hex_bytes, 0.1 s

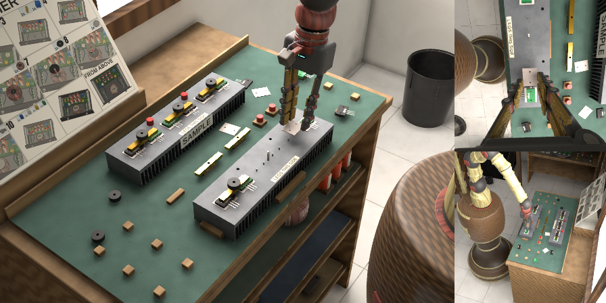R 132 781 976, -10 99 -10, -79 -1 61, 31. Base. Camera 890, -1 67 74, 100 2 0

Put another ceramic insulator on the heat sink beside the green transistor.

7FF803834800800800CA6800800800
